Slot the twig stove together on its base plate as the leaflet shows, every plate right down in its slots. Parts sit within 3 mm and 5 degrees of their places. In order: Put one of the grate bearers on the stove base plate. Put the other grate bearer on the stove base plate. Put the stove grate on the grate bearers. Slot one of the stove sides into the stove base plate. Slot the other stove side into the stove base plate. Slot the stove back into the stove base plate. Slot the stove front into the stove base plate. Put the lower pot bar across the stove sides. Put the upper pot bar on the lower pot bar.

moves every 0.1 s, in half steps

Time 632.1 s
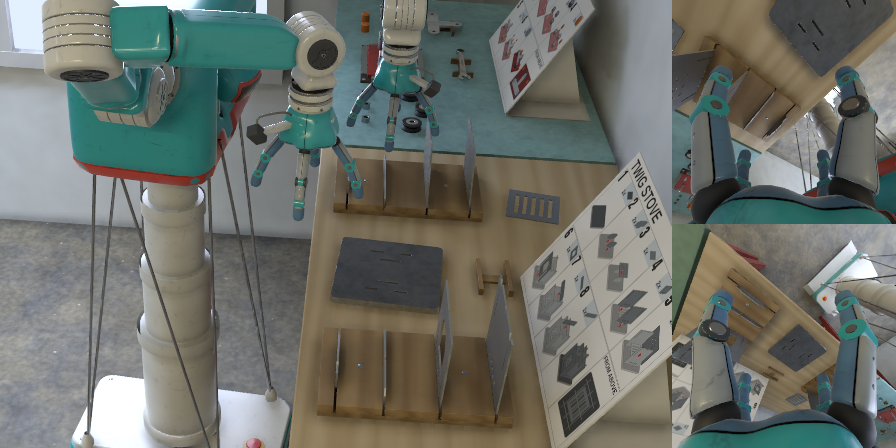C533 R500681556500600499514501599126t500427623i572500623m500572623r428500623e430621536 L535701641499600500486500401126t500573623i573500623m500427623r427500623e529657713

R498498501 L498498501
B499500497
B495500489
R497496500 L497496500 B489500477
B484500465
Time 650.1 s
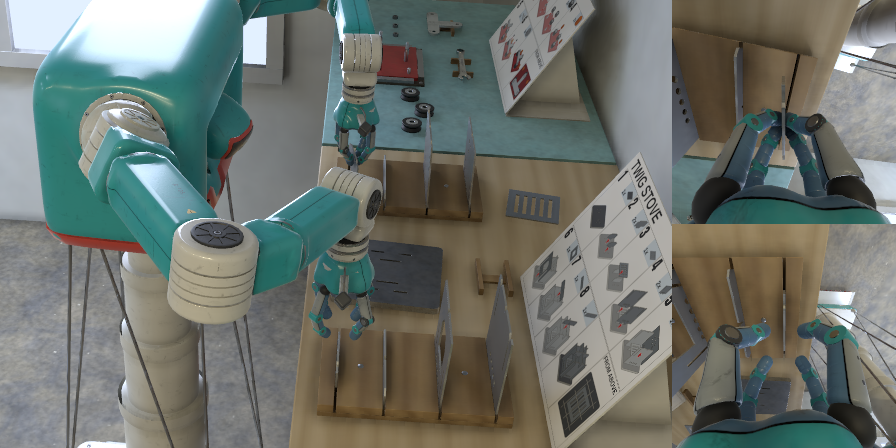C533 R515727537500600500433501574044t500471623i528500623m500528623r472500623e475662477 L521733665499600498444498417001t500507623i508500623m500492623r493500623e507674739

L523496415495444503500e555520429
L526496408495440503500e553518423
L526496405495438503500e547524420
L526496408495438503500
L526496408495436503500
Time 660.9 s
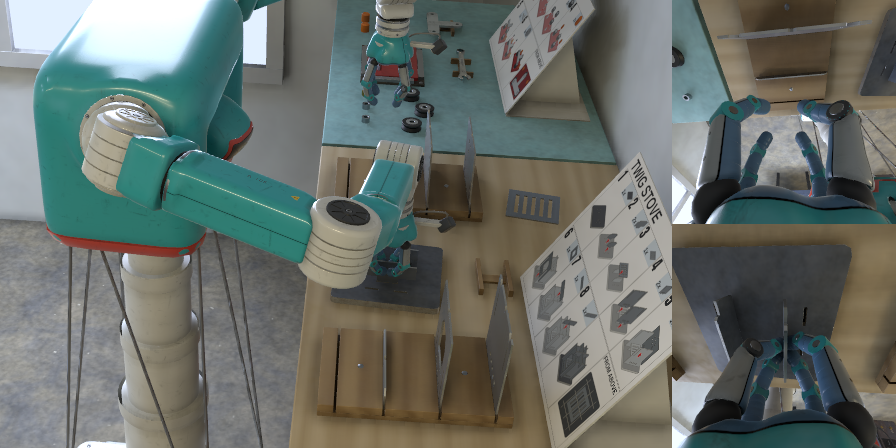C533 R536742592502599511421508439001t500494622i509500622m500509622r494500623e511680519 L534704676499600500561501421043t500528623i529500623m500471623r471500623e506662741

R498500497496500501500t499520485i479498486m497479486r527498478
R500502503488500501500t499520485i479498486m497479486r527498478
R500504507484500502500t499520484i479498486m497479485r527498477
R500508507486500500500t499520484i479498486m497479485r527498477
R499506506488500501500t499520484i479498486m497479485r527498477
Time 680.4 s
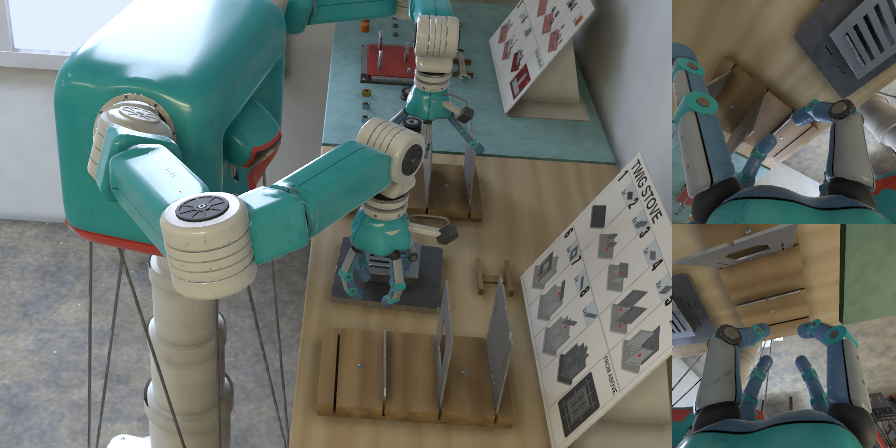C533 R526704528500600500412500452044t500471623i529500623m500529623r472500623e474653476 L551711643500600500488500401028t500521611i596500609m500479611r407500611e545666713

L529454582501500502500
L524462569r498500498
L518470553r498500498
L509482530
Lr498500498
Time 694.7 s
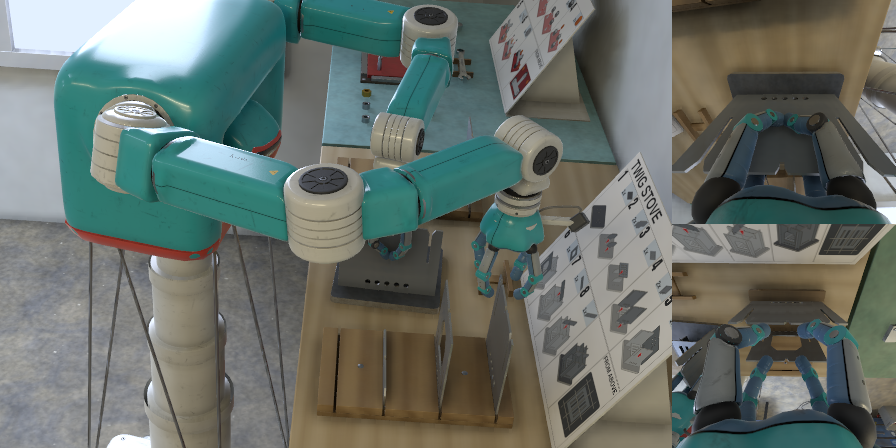C533 R570705535500600500427500432044t500471623i529500623m500529623r472500623e505658503 L534731588502600503420504440001t500507622i508500622m500493622r493500623e548666656

R511550492t500505500i495500500m500495500r505500500 L498498501t500491495i485500491m500515491r515500491
R510570493t500505500 Lt500501500i501500500m500499500r499500500
R503576498t500505500i495500500m500495500r505500500 Lt500502500i502500500m500498500r498500500
R498572501t500505500i495500500m500495500r505500500 Lt500503500i503500500m500497500r497500500
R498558501t500505500i495500500m500495500r505500500 Lt500503499i504500499m500497499r497500499
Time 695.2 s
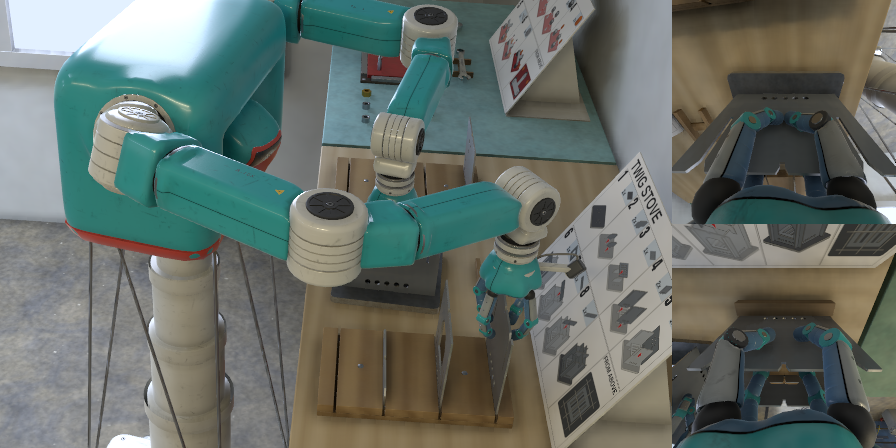C533 R572725534500600500426500433030t500479623i522500623m500522623r478500623e506667504 L534731588502600504420504440007t500510623i510500623m500490623r490500623e548666656

R498532501t500505500i495500500m500495500r505500500 L497496500t500511500i511500500m500489500r488500500
Rt500505500i495500500m500495500r505500500 L497492500t500521500i521500500m500479499r478500499
Rt500505500i495500500m500495500r505500500 L498482501t500517500i516500500m500482500r482500500
Rt500505500i495500500m500495500r505500500 L498476501t500509500i510500500m500489500r489500500
Rt500505500i495500500m500495500r505500500 L498468501i504500501m500496501r497500501
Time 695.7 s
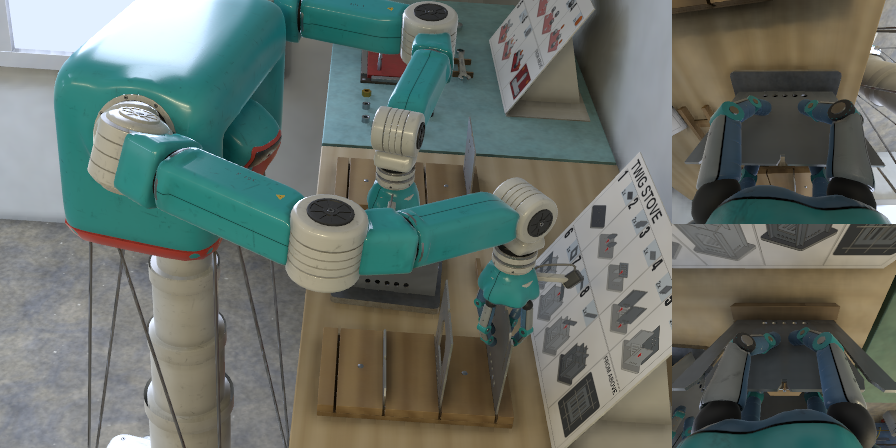C533 R572728534500600500426500433016t500486623i515500623m500515623r485500623e506670504 L534727588502600504420504440044t500529622i528500622m500471622r471500623e548665656

Rt500505500i495500500m500495500r505500500 L497460500t500500501i501500501
Rt500505500i494500500m500494500r506500500 L497450500
Rt500506500i494500500m500494500r506500500 L497446502
Rt500504500i494500500m500494500r506500500 L498450501
Rt500500499i494500499m500499499r501500499 L498458501
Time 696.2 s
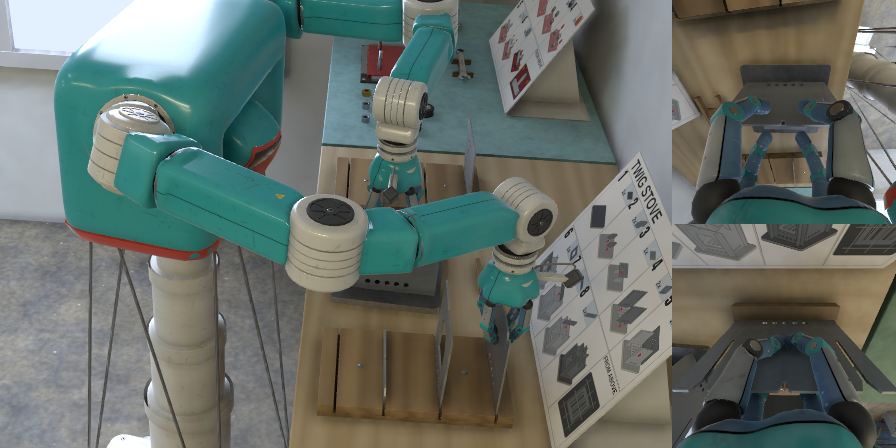C533 R572728534500600500426500433006t500491625i509500624m500510625r490500625e506670504 L534715588503600504420504440045t500529623i529500623m500471623r471500623e548658657

Rt500507496i491500495m500490495r510500495 L497464500
Rt500518488i477500483m500475483r525500483 L497472500
Rt500527481i467500470m500465470r535500470 L498484501
Rt500528478i465500466m500464466r537500465
Ri466500467r536500466
Rt500526479
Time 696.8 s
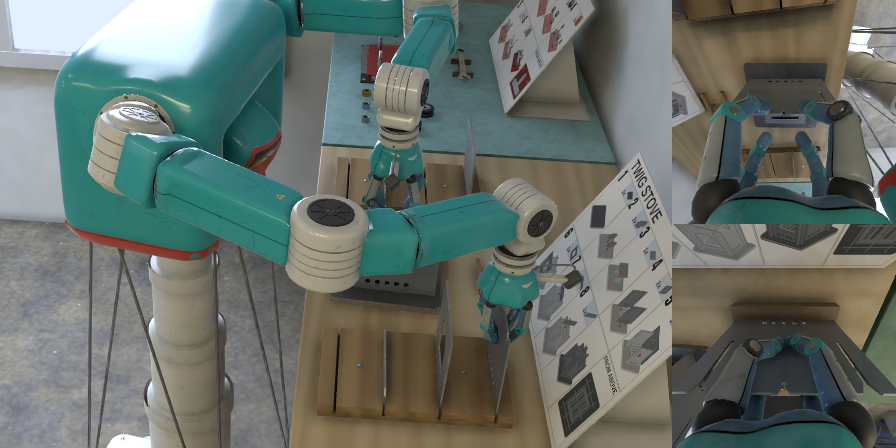C533 R572728534500600500426500433001t500494623i507500623m500508623r492500623e506670504 L534711588502600504420504440045t500529623i529500623m500471623r471500623e548655657

hold
hold
R498494501
R498492501
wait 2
R498468501 L508496521499488498500
R498442501500498500500 L521496547497472500500
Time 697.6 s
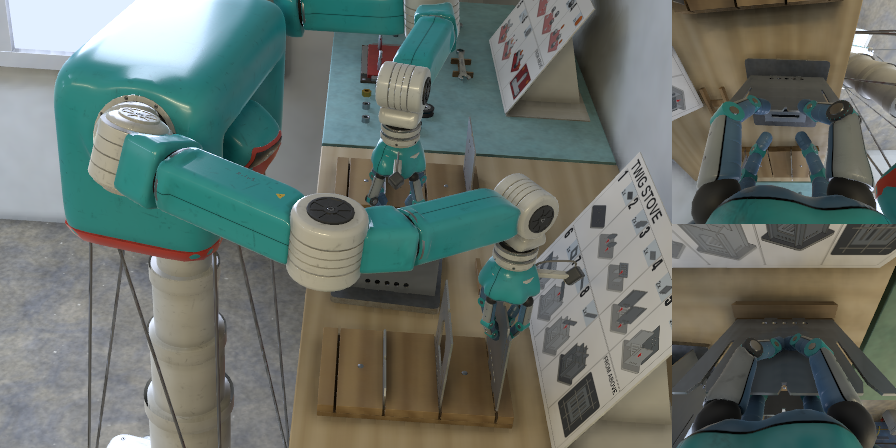C533 R572724534500600500426500432001t500494623i507500623m500508623r492500623e506669504 L535711591503600503424504435045t500529623i529500623m500471623r471500623e549655659

R500414503500488500500 L533496570497460500500
R497396502497478500500 L541494586497452500500
R495386506497472500500 L543494592499448498500
R490392517498466501500 L544494594499446498500
R483406539498460501500 L544494594497446500500
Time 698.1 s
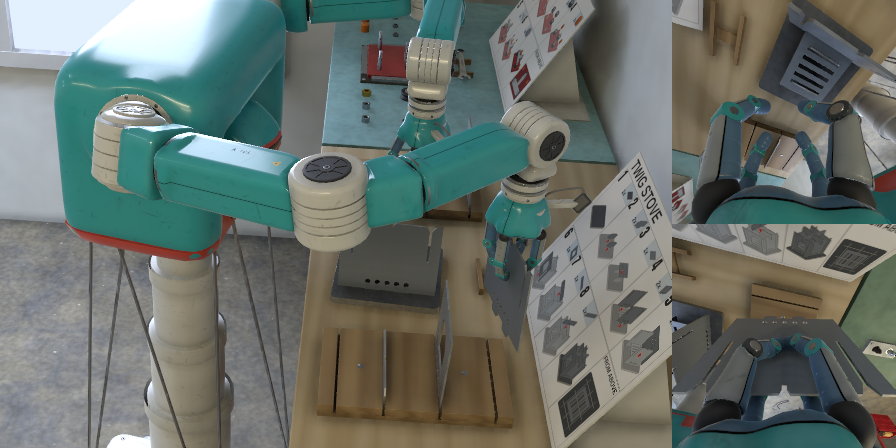C533 R571698537499600498445498417001t500494623i507500623m500508623r492500623e507656505 L547710614502600502462503407045t500529623i529500623m500471623r471500623e552654683

R474422563496456501500 L546494595497446500500
R466448583496456501500 L546494595497446500500
R459468595497458502500 L544494594498446501500
R458482596498460504500 L544494594500446500500
R459486598498462504500e516480543 L547494594500444500500
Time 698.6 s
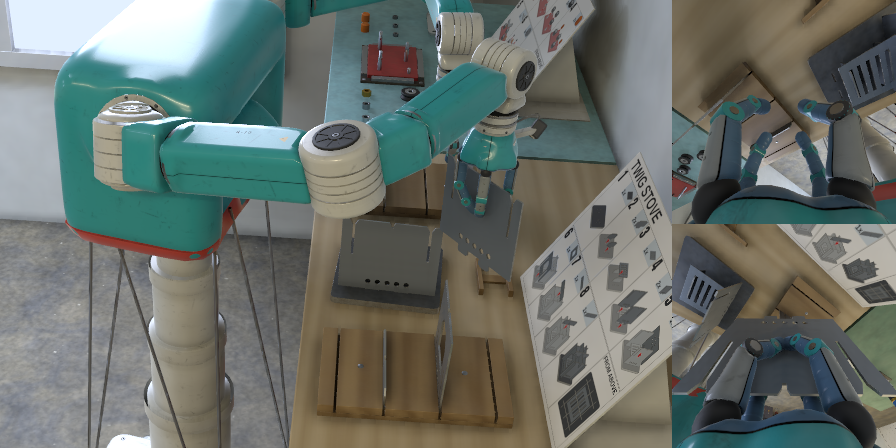C533 R562689560498600495482495402001t500494623i507500623m500508623r492500623e510649513 L560709640501600501513501401045t500529623i529500623m500471623r471500623e546653708

R459488598497462502500e514472547 L544494594499446498500
R456486600498460501500e515476553 L544494594499446498500
R457488599500462503500e516482560 L543494592498448501500
R459488598498462504500e515488566 L543494588498450501500
R459488598498462504500 L535494573500458500500
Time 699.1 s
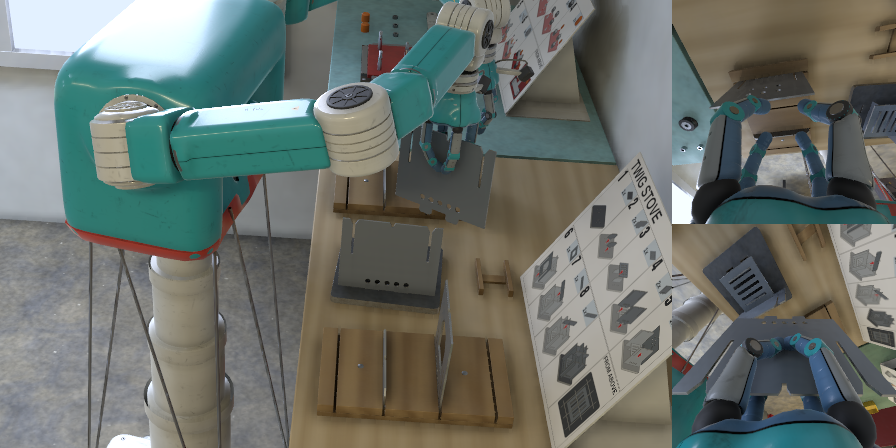C533 R551687587498600492519492402001t500494623i507500623m500508623r492500623e514644529 L573708664500600500559500419045t500529623i529500623m500471623r471500623e537652726

R457486599498460504500 L525494556500468500500
R459488598498462504500e502474579 L511494529500482500500
R459492595498462504500e498474580 L501496509
R460506592500464503500e500494579
R463526585501466504500e500514573
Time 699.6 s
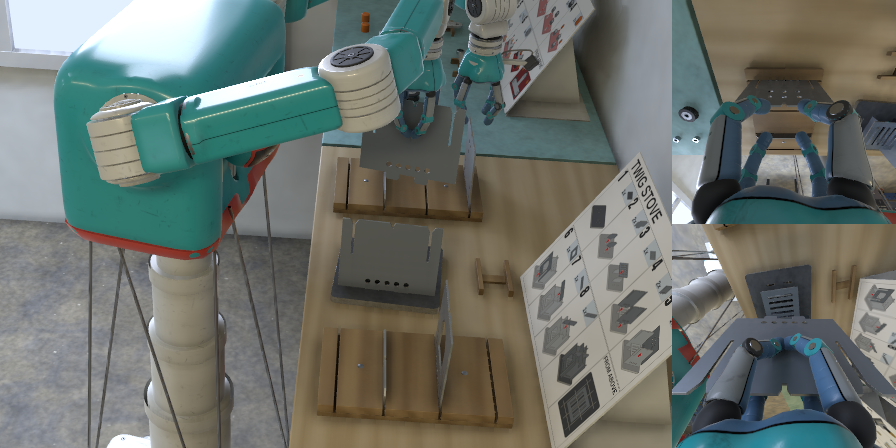C533 R541688614498599489552492415001t500494623i507500623m500508623r492500623e515640550 L575708670500600500568500426045t500529623i529500623m500471623r471500623e534651729

R472554564500474503500
R481578543498484501500
R489592520
R496592505501498502500
R497578500
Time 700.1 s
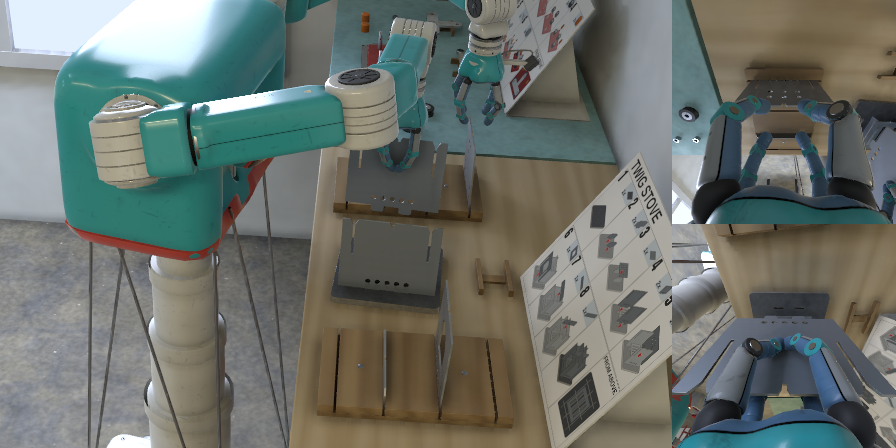C533 R538711621497599488561493421001t500494623i507500623m500508623r492500623e517652559 L575708670500600500567500426045t500529623i529500623m500471623r471500623e534652729

R497556500
R496526501
R497504500
hold
hold
R498494501
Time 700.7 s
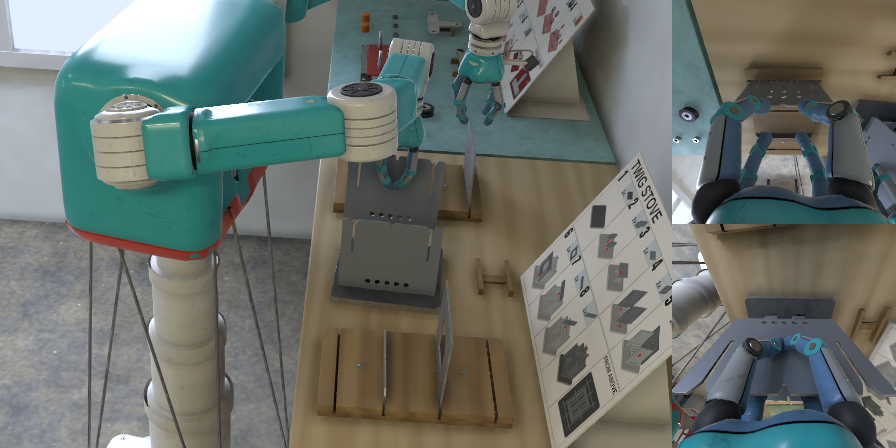C533 R538717621497599489561493421001t500494623i507500623m500508623r492500623e517656559 L575708670500600500567500426045t500529623i529500623m500471623r471500623e534652729

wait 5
R497496500
hold
hold
hold
R503508490494500499500
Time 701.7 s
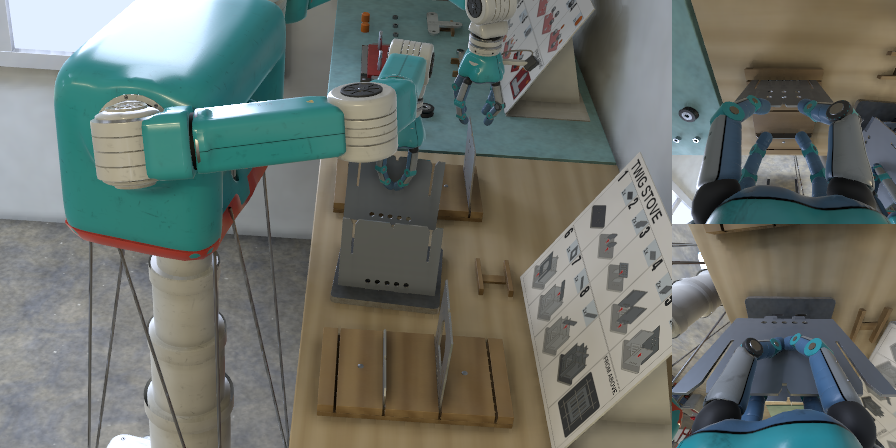C533 R538718621497599488561493421001t500494623i507500623m500508623r492500623e517656559 L575708670500600500567500426045t500529623i529500623m500471623r471500623e534652729

R508524480489500498500
R504534482
R500532490
R498518497t500525480i466499467r535499467
Ri466499467r535499467
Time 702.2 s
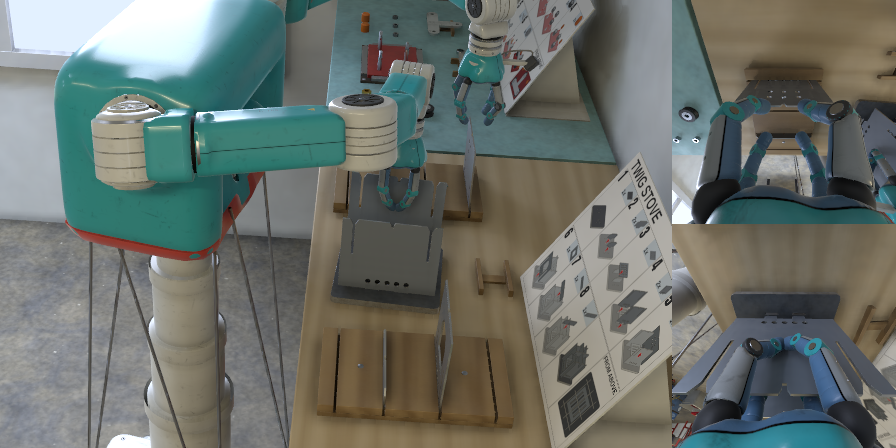C533 R539726617497599484561489422001t500494623i507500623m500508623r492500623e518660558 L575708670500600500567500426045t500529623i529500623m500471623r471500623e534652729

Ri466499467r535499467
Ri466499467r535499467
Ri465499467r535499467
Ri465499467r535499467
Ri465499467r535499467
Ri465499467r535499467
Ri465499467r535499467
Ri465499467r535499467
Ri465499466r535499466
R497500500i465499466r535499466
R497504500i465499466r535499466
R497504502i465499466r535499466
R499500506i465499466r535499466
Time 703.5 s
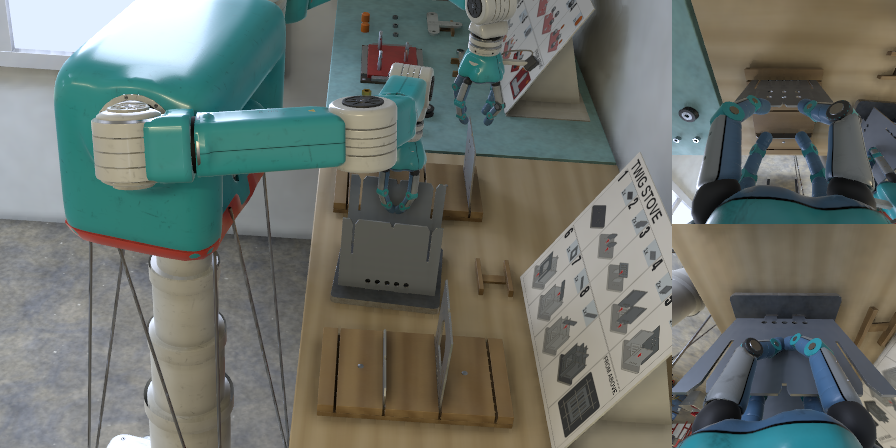C533 R539727618498599484561489422001t500494623i507500623m500508623r492500623e518661559 L575708670500600500567500426045t500529623i529500623m500471623r471500623e534652729

R500498507i465499467r535499467
R501498509i465499467r535499467
R499498508i465499466r535499466
R499496508502498499500i465499466r535499466
R499494506504498499500i465499466r535499466
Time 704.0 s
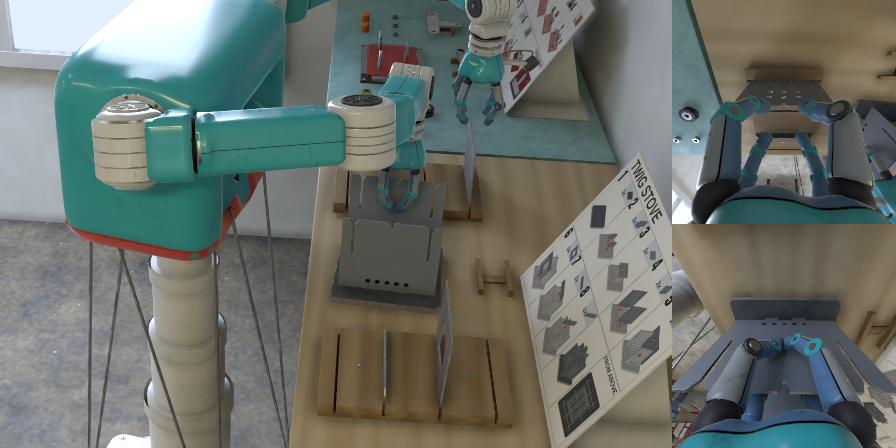C533 R539728619498599483562488422001t500493623i507500623m500508623r492500623e517662561 L575708670500600500567500426045t500529623i529500623m500471623r471500623e534652729

R499496498507500500500i465499467r535499467
R497496492509500499500i465499467r535498467
R496498491510500497500i465498467r535498467
R496498491510500497500i465498466r535498466
R496498491509500499500i465498466r535498466
